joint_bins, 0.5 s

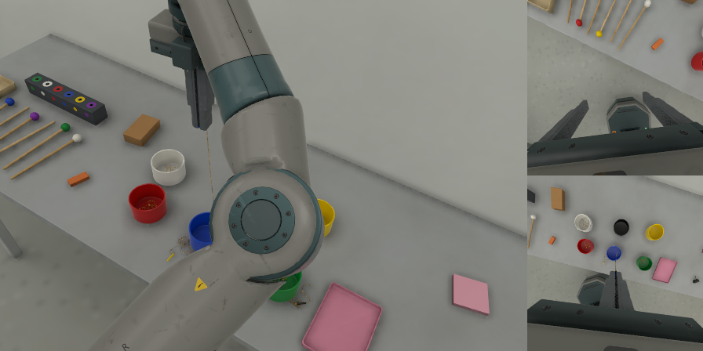R joints 139 49 -114 72 115 -113 48, 580 -466 1186, 0 0 -100, -45 -89 0, 3. L joints 113 20 -94 81 -70 97 -119, 644 80 1038, 0 0 -100, 0 -100 0, 128. Torso joints 573. Camera 54 -502 1630, 67 -10 -74, -7 -100 7

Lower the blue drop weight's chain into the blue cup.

128 128 129 128 128 128 128 0 128 128 128 128 128 128 128 255 128
